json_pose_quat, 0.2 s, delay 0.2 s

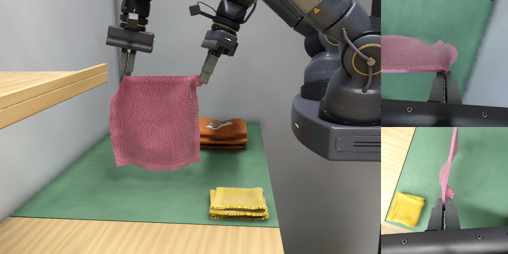R 419 104 1058, 38 15 -91, 37 -93 0, 3. L 619 114 1064, 21 3 -98, 97 13 21, 3. Base. Camera 336 1107 1192, 11 -96 -25, -99 -11 -2
{"right": {"position": [0.419, 0.104, 1.058], "rotation": [0.039, -0.960, -0.183, -0.206], "gripper": 0.003}, "left": {"position": [0.619, 0.114, 1.064], "rotation": [0.069, 0.656, 0.748, 0.080], "gripper": 0.003}, "base": [0.000, 0.000, 0.000]}

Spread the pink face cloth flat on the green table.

{"right": {"position": [0.419, 0.106, 1.056], "rotation": [0.040, -0.960, -0.184, -0.206], "gripper": 0.000}, "left": {"position": [0.619, 0.116, 1.062], "rotation": [0.069, 0.655, 0.748, 0.081], "gripper": 0.001}}
